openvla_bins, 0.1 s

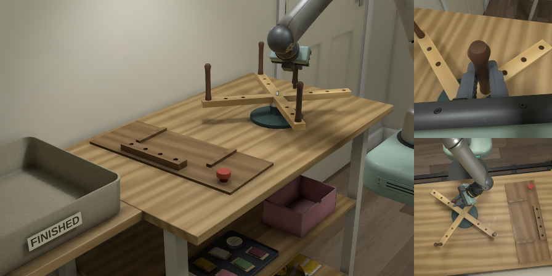R 275 -224 1725, 33 19 92, 92 15 -36, 15. Base. Camera 687, -2 -91 -41

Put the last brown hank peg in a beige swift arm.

145 125 134 128 137 132 0 128 128 128
